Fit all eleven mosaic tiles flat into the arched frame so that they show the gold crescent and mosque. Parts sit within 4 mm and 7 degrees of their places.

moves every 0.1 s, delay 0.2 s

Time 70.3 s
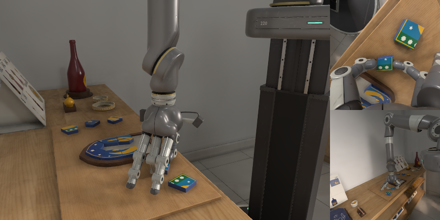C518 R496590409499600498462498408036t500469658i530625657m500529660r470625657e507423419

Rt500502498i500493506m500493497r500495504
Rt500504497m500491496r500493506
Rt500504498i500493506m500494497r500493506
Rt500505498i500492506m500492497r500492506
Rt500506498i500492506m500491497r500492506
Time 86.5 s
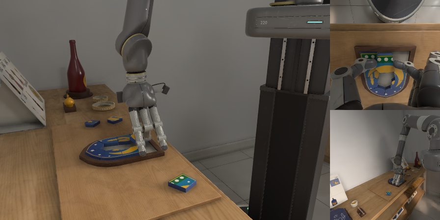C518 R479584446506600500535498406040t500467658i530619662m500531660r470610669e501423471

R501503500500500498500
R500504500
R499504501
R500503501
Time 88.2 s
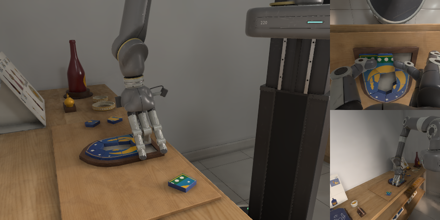C518 R479587447509600501535498406041t500467658i530618663m500532660r470609669e500427471

Rt500498500
Ri500500501
hold
hold
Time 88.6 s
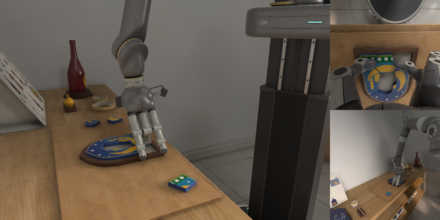C518 R479587447509600501535498406044t500465658i530616664m500533660r470609669e500427471

R500497500t500498501m500501500
R500493500i500499501
R501488500500501500500i500503498r500505496
R502485498500504500500i500505496r500511492
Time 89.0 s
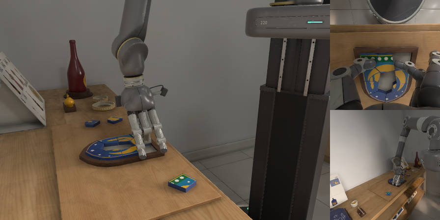C518 R479586447509600501535498406046t500464658i530618663m500533660r470609669e500426472

R504485492500511501500i500505495r500512491
R508489486500520501500i500504497r500510492
R513494479500530501500r500505495
R516498474500538501500i500504496r500503497
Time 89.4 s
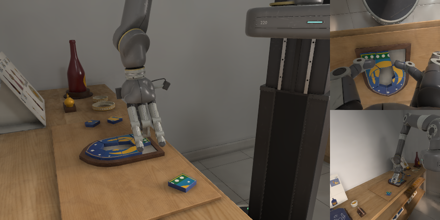C518 R480580444508600500522498403047t500463658i530622660m500534660r470620661e503421471

R517499471500541501500i500502498r500505496
R518499470500543501500r500505496
R518500469501544501500
R518500469501543501500
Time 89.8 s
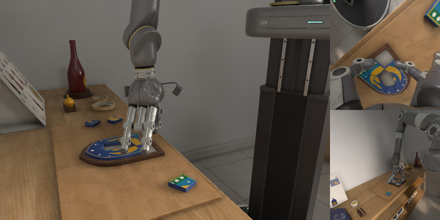C518 R487579432505600496464498407047t500463659i530624657m500534660r470622659e504416457

R518500469501543501500
R518500470501543501500
R519500470501543501500
R518500469501543500500
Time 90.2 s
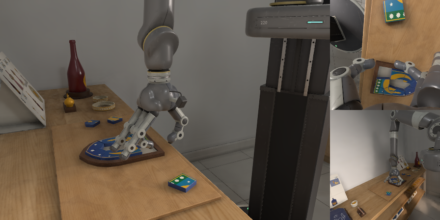C518 R496579417500600496409498459047t500463659i530624657m500534660r470623658e509412429

R518500469501543500500
R517500469502543500500
R517503471502540500500
R515507473501536500500
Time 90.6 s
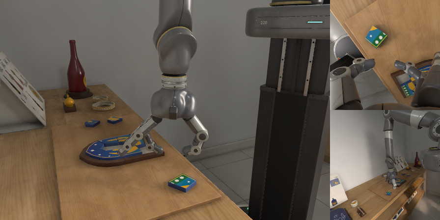C518 R503579403498600499403498526047t500463659i530624657m500534660r470623658e518412410

R512511480501528500500
R507513487501518500500
R504510493500509500500
R502507498
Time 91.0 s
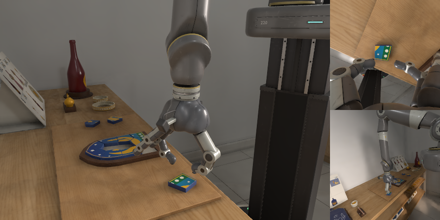C518 R508583394498600502423497563047t500463659i530624657m500534660r470623658e524415399

R500503500
hold
hold
R500500500500500500500
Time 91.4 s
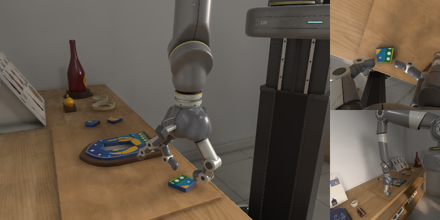C518 R509585393498600502426497567047t500463659i530624657m500534660r470623658e524418397

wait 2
R500502500
R500505500
R501507500
R501507500
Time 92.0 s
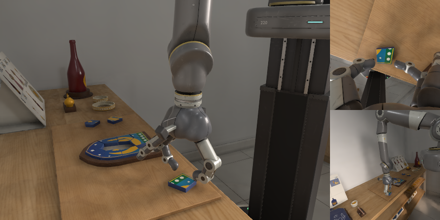C518 R509586393498600502426497567047t500463659i530624657m500534660r470623658e523419397

R500507500
R500507500
R500505500
hold
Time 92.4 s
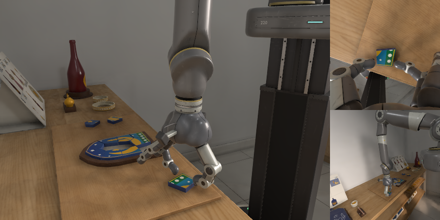C518 R509589393498600502426497567047t500463659i530624657m500534660r470623658e521423396

R499500500
hold
hold
hold
Rt500508500m500495500
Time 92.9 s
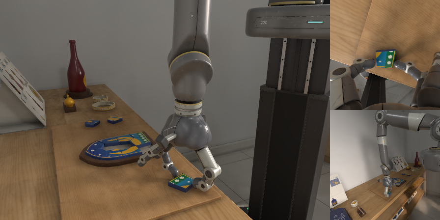C518 R509590393498600502426497567047t500463659i530624657m500534660r470623658e521423396

Rt500510500
Rt500509499m500495500
Rt500501499m500499499
Rt500501498i500498502m500494498r500500499
Rt500502498i500493506m500493497r500497502
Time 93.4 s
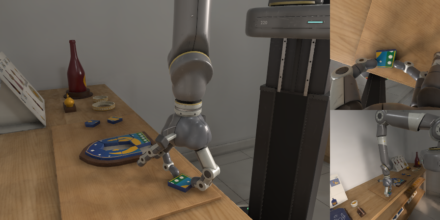C518 R509590393498600502426497567039t500469659i530624657m500532661r470623658e521423396

Rm500494498r500496503
Ri500493506r500498502
Rt500504499i500493505m500494498r500499501
Ri500493505m500493498r500499501
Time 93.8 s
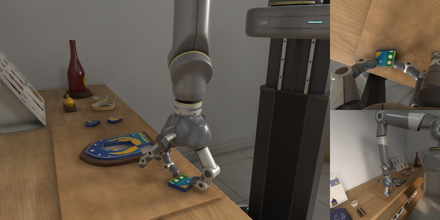C518 R509590393498600502426497567039t500468658i530620661m500530660r470617664e521423396

Rt500505498i500494504m500492497r500497502
Ri500492505m500491497r500496503
Rt500506498i500492505m500490497r500496503
Ri500492505r500495503
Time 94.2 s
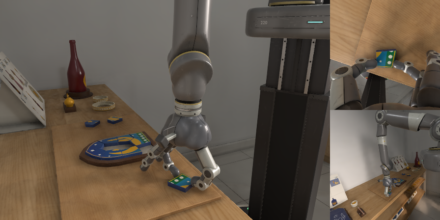C518 R509590393498600502426497567039t500468658i530612667m500530660r470614666e521423396

R500498500i500492504r500496502
R500495500
R500489500i500494503r500495503
R500483500i500494502r500492504
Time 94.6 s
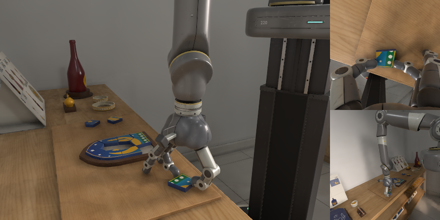C518 R509590393498600502426497567038t500468658i530602673m500530660r470608670e522422396

R500480502500502500500
R497481505500507500500
R493486511500515500500r500495502
R489493518500524499500r500495502
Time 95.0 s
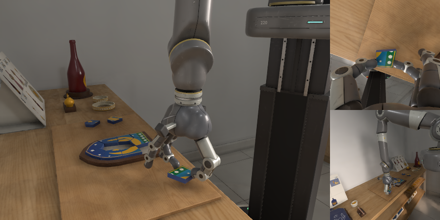C518 R509583393498600502427497568038t500468658i530595676m500530660r470601674e525416397

R484497524500533499500
R481499528500539500500
R480500530500542500500
R481500531500543500500
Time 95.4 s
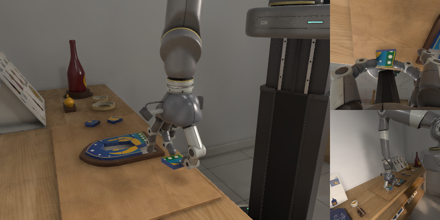C518 R503579402499600502463498593038t500468658i530594676m500530660r470595676e522413404

R480500532500542500500
R480500532501542500500e491505509
R480500531501542500500e493506505
R480499530500542501500e495507501
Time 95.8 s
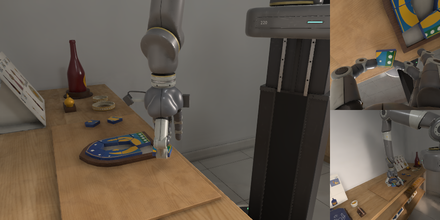C518 R494579417501600502529498596038t500468658i530594676m500530660r470595676e517415409

R482501527500538501500e495508499
R485503523501531500500e494510499
R489506517501522500500e493511500
R494510510500512501500e493511501
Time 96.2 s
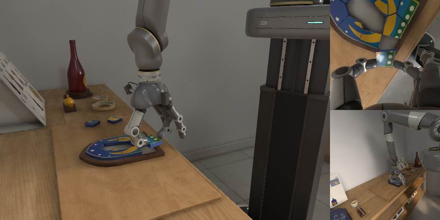C518 R487579428502600501575498566038t500468658i530594676m500530660r470595676e515417410

R498510504500505501500e494510502
R500507501500502500500e496506502
R499503500e498503501
Re499501500
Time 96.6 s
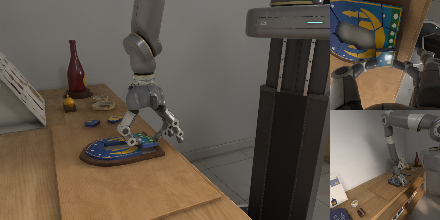C518 R484583433502600501589498546038t500468658i530594676m500530660r470595676e512423410

hold
hold
hold
hold
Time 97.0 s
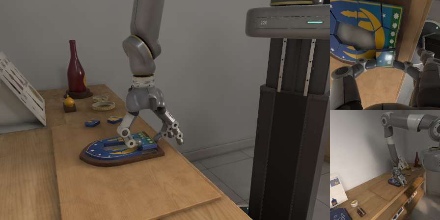C518 R484584433502600501589498546038t500468658i530594676m500530660r470595676e511423410

R500500500499501499500
R500501500497501499500
R500501500
R501501500499500499500
R501503499
R500504499
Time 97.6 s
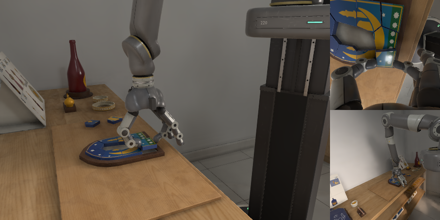C518 R484584433503600498589498545038t500468658i530594676m500530660r470595676e510423412

R500504500
R500504500
R501503500
R500502500
